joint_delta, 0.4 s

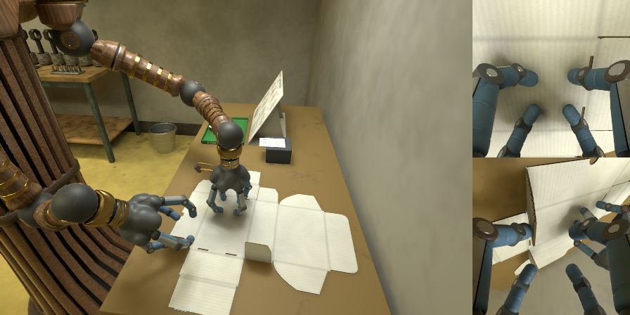R joints 81 -13 -67 133 28 -102 -50, 576 -141 103, 51 51 -69, 49 49 72, 76, tips 0 -49 180, 47 0 178, 0 47 178, -47 0 178. L joints 30 59 -86 92 59 -95 15, 667 60 18, -2 2 -100, -71 71 3, 62, tips 0 45 177, 39 0 176, 0 -37 175, -39 0 176. Torso joints 344. Base. Camera 831 -591 659, -18 82 -55, 98 21 -1

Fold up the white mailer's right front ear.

R481494426487419517550497t500503499i500500500m500500500r500500500 L509487489497483526492509t500501501i507500503m500492503r493500502 B500500500
